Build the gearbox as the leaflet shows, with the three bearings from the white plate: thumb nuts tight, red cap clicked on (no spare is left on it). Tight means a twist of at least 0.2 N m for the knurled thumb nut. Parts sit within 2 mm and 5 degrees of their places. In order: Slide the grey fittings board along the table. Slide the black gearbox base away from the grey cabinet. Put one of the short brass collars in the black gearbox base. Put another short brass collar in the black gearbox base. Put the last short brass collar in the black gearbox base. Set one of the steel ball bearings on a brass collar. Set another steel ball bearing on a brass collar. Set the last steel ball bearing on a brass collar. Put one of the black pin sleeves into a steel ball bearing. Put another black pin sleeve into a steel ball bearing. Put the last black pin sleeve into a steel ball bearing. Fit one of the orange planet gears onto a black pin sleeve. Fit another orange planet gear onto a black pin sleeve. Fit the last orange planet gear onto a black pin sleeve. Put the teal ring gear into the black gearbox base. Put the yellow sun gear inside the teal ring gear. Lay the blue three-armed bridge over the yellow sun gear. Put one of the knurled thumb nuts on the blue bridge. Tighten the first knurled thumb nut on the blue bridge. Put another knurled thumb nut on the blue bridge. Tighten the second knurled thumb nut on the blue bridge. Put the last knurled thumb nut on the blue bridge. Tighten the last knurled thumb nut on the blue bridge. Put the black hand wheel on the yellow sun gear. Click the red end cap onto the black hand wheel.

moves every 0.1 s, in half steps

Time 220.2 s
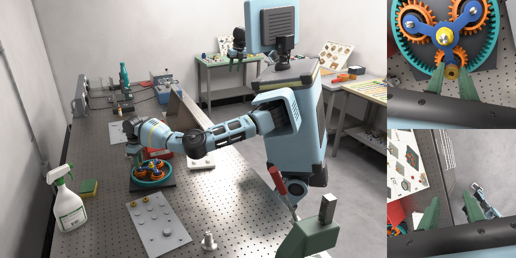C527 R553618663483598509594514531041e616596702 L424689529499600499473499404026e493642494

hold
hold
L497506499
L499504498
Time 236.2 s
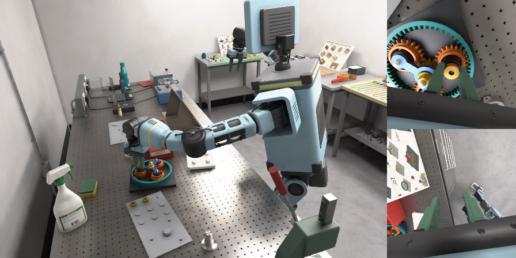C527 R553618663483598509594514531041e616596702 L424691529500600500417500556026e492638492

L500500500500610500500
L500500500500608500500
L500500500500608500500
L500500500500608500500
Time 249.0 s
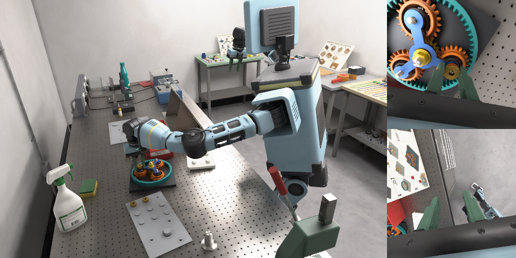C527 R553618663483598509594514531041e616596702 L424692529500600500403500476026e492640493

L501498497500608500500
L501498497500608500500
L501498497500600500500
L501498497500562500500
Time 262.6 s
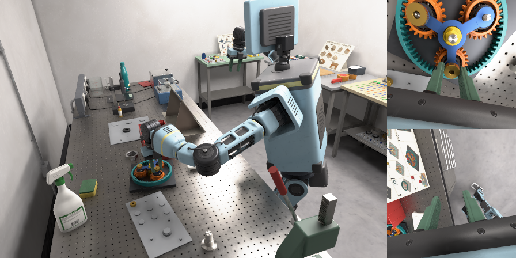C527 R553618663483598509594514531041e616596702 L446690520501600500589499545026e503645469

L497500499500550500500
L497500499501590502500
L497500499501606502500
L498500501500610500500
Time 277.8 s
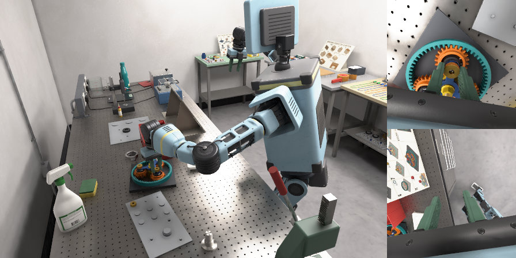C527 R553618663483598509594514531041e616596702 L446691521501600500411501454026e503642469

L500500494500608500500
L500500494500608500500
L500500494500608500500
L498500494500608500500
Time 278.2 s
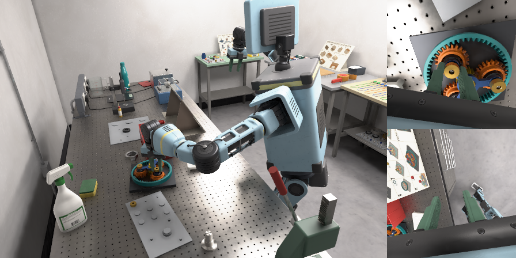C527 R553618663483598509594514531041e616596702 L446691521501600500406501533026e503641469

L498500494501608502500
L497500492501608502500
L496500495501608502500
L496500495501608502500
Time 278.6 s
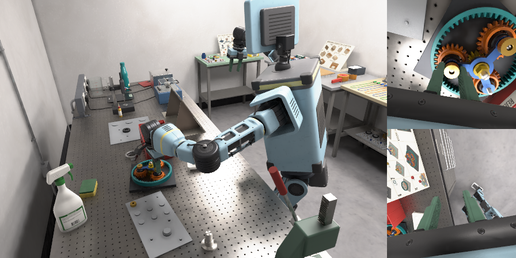C527 R553618663483598509594514531041e616596702 L447691520502600500461500592026e503640468

L496500495501608502500
L496500495501606502500
L495500498501606502500
L495500498501600502500
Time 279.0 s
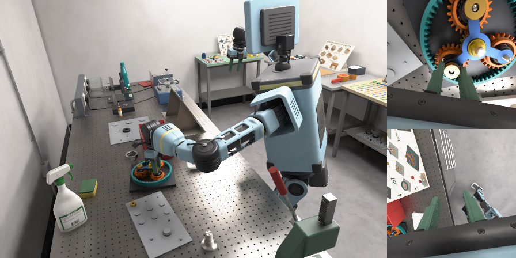C527 R553618663483598509594514531041e616596702 L447691520502600499539500592026e503639468

L495500498503564501500
hold
hold
hold
L500500500500500500500
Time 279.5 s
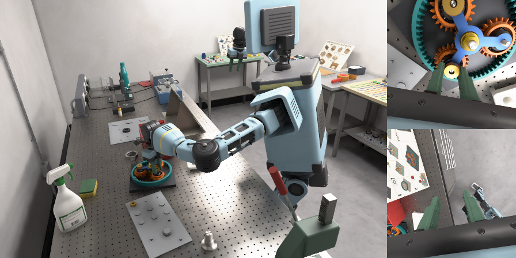C527 R553618663483598509594514531041e616596702 L447691520501600500556499583026e503639468

hold
hold
hold
L497500499500494500510
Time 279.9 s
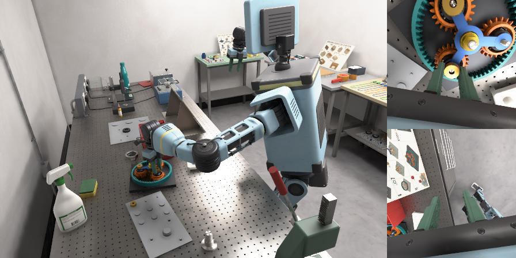C527 R553618663483598509594514531041e616596702 L447691520501600500556499583026e503639468

L496500499501480502507
L496500499501446502500
L500500500500412500500
L500500500499394498500
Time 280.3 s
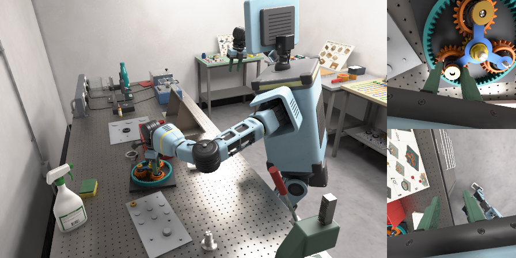C527 R553618663483598509594514531041e616596702 L446691520501600500510500599033e503640468

L500500500499392498500
L500500500500392500500
L500500500500392500500
L500500500500392500500
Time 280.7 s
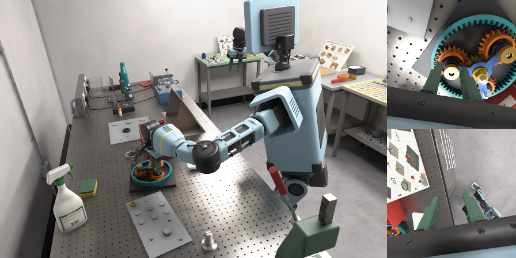C527 R553618663483598509594514531041e616596702 L446691520501600500434500575033e503641468

L500500500500392500500
L500500500500392500500
L500500500499392498500
L501500502499392498500
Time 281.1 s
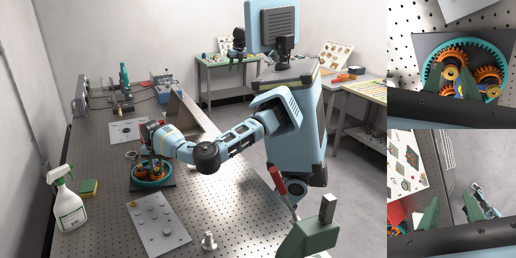C527 R553618663483598509594514531041e616596702 L446691520501600500400501503033e503642469

L501500502500392500500
L502500499498392501500
L499500498498392501500
L500500500500392500500
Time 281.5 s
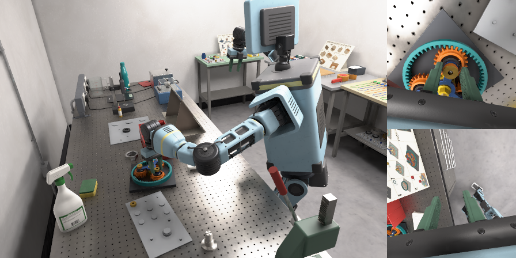C527 R553618663483598509594514531041e616596702 L446691520501600500430500429033e503643469

L500502500500392500500
L500500500500392500500
L500500500499392498500
L500500500499392498500
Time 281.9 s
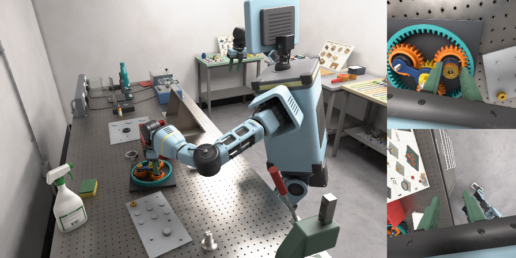C527 R553618663483598509594514531041e616596702 L446691520501600500504500400033e503645470

L500500500500392500500e500500500
L500500500500392500500
L500500500500392500500
L500502500499392498500
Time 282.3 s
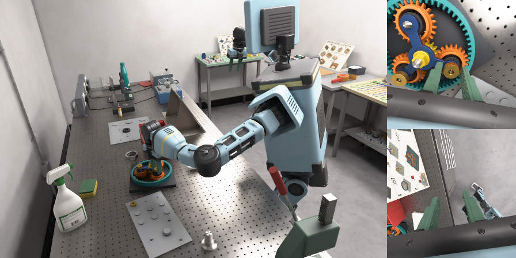C527 R553618663483598509594514531041e616596702 L446691520501600501576500435033e504646470

L500500500499392498500
L500500500497392499500
L500500500497392499500
L500500500500392500500
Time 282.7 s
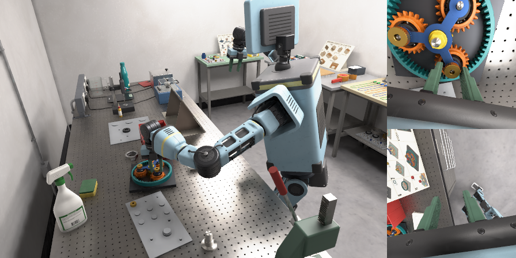C527 R553618663483598509594514531041e616596702 L446691520501600500599499512033e504648471

L500500500500400500482
L500500500500444500500
L500500500500496500500
L500500500500548500500
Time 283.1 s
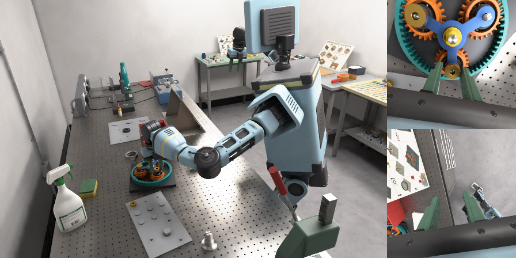C527 R553618663483598509594514531041e616596702 L446691520501600500593499538029e504649471

L500500500500588500500
L499500498501606502500
L499500498501608502500
L499500498501608502500
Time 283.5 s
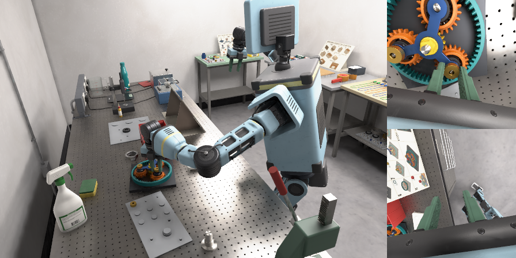C527 R553618663483598509594514531041e616596702 L446691520501600500592499461026e504647470

L499500498501608502500
L499500498501608502500
L499500498501608502500
L499500498501608502500
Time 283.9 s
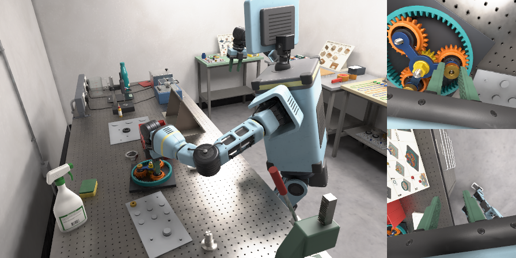C527 R553618663483598509594514531041e616596702 L446691520501600500534500406026e503645470

L499500498501608502500
L501500497501608502500
L501500497502608499500
L501500497502610499500
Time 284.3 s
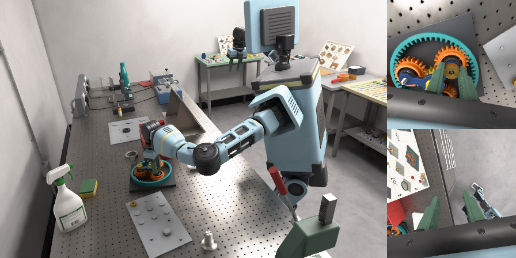C527 R553618663483598509594514531041e616596702 L446691520501600500455500411026e503644470

L501500496500608500500
L501500496500608500500
L501500496500608500500
L501500496500608500500
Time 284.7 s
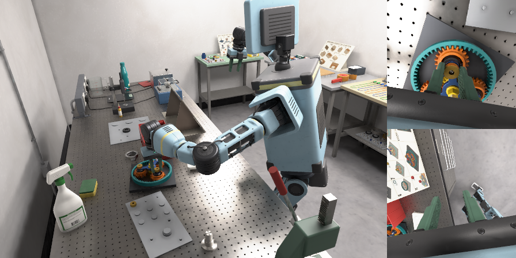C527 R553618663483598509594514531041e616596702 L446691520501600500404501473026e503643469

L499500496502608499500
L499500496502608499500
L499500496501608502500
L498500494501608502500
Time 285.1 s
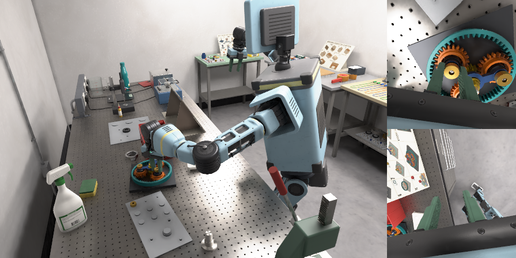C527 R553618663483598509594514531041e616596702 L446691520501600500415501552026e503641469

L499500496501608502500
L499500496501608502500
L497500497501608502500
L497500497501608502500
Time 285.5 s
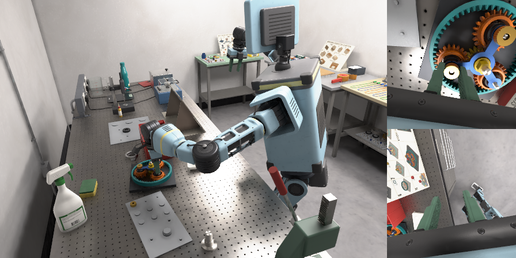C527 R553618663483598509594514531041e616596702 L447691520501600500480500598026e503640469

L497500497501608502500
L497500497501608502500
L497500497501600502500
L497500497503562501500
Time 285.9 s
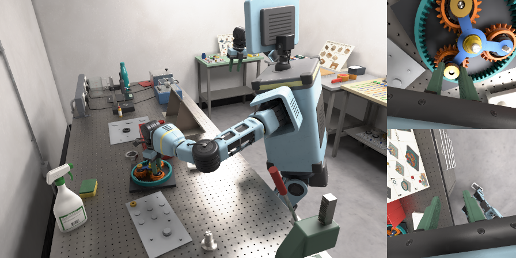C527 R553618663483598509594514531041e616596702 L446692520501600500552500585026e503640468

hold
L497500499500502500500
L497500499500500500500
hold
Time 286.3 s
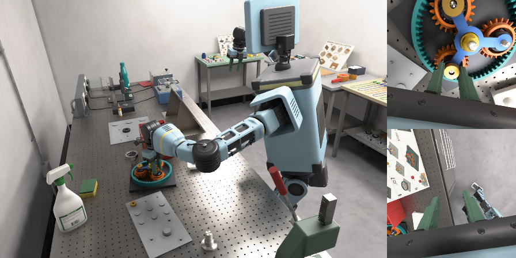C527 R553618663483598509594514531041e616596702 L446692520501600500556499583026e503640468

L500500500
hold
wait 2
L497500499500494500510
L497498499500482500507
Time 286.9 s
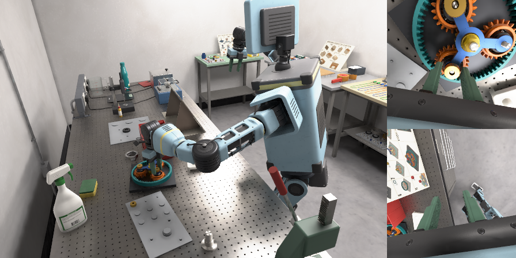C527 R553618663483598509594514531041e616596702 L446691520501600500553500585035e503640468

L499498498500446500500
L500500500500412500500
L500500500500396500500
L500500500500394500500
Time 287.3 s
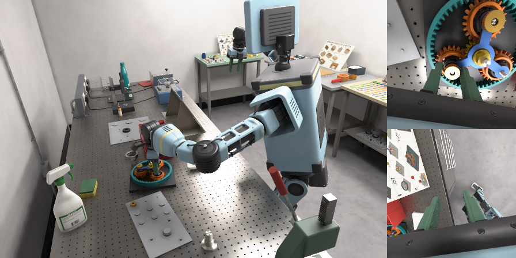C527 R553618663483598509594514531041e616596702 L446691520501600500490500600033e503640468

L500500500500394500500
L500500500499394498500
L500502500499392498500
L500500500500392500500
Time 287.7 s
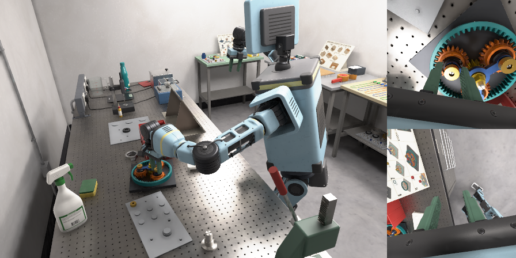C527 R553618663483598509594514531041e616596702 L446691520501600500421501561033e503641469

L500500500500394500500
L500500500500394500500
L501500502500394500500
L500500500499394498500
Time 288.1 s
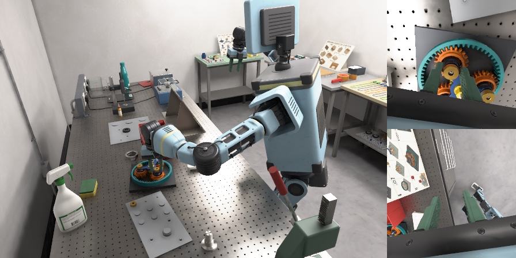C527 R553618663483598509594514531041e616596702 L446691520501600501401501485033e503643469

L500500500499394498500
L500500500498392501500
L500500500498392501500
L500500500500394500500
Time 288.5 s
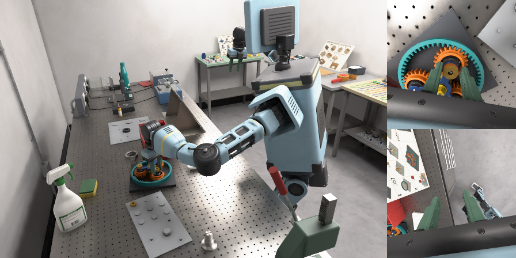C527 R553618663483598509594514531041e616596702 L446691520501600500443500418033e503644469

L500500500499394498500
L500500500499402498483
L500502500500444500500
L500502500500494500500
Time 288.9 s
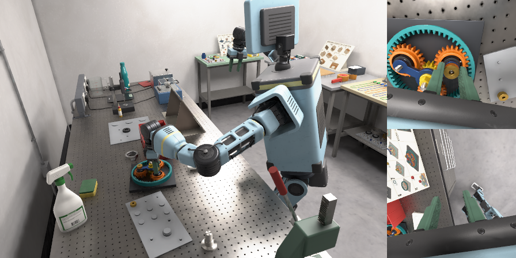C527 R553618663483598509594514531041e617596702 L446691520501600501493501400026e504646470

L499502496500546500500
L499502496500584500500
L499502496501598502500
L499502496501600502500
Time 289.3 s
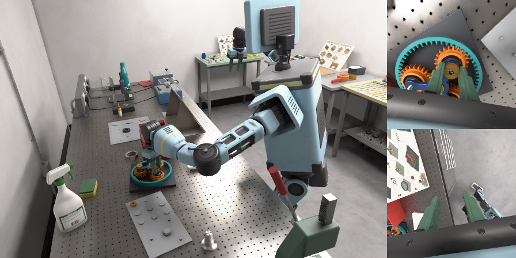C527 R553618663483598509594514531041e617596702 L446691520501600501438501421026e503645470

L499502496500602500500
L499502496500602500500
L499502496500602500500
L499502496501602502500
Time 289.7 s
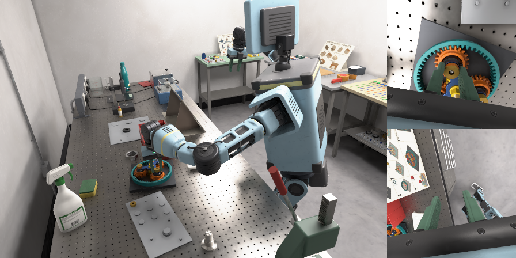C527 R553618663483598509594514531041e616596702 L446691520501600500401501485026e503643469

L499502496501602502500
L499502496500602500500
L499502496500600500500
L499502496501600502500
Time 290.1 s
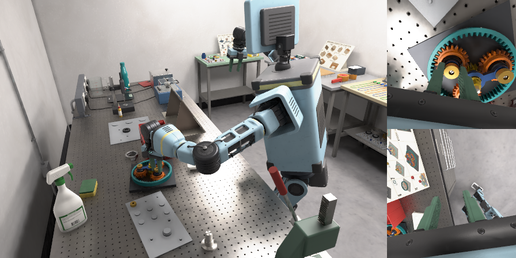C527 R553618663483598509594514531041e616596702 L446691520501600500418501557026e503642469

L499502496501602502500
L499500496501602502500
L499500496500602500500
L499500498500602500500
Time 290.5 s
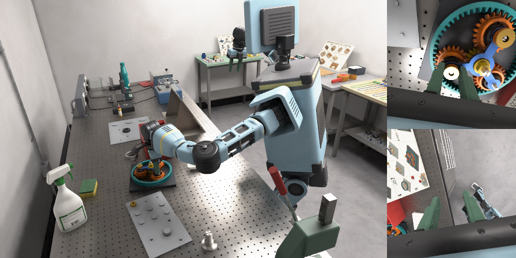C527 R553618663483598509594514531041e616596702 L446691520501600500478500598026e503641469

L501500497500604500500
L501500497501598502500
L501500497500562500500
hold
